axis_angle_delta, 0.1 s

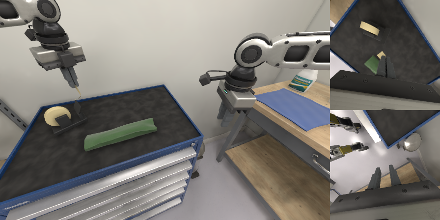R 410 -189 121, 0 0 -100, 100 0 0, 24. L 512 321 198, 6 13 -99, 82 -57 -2, 1. Base. Head 0 40. Camera 125 0 402, 77 0 -64, 0 -100 0

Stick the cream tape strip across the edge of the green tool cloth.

right position: 0.0 0.0 0.0; rotation: 0.17 -0.98 0.05 0.1
left position: -2.4 -3.4 -0.2; rotation: -0.25 -0.39 0.89 10.2; gripper: 0.0
base: 0.0 0.0 0.0
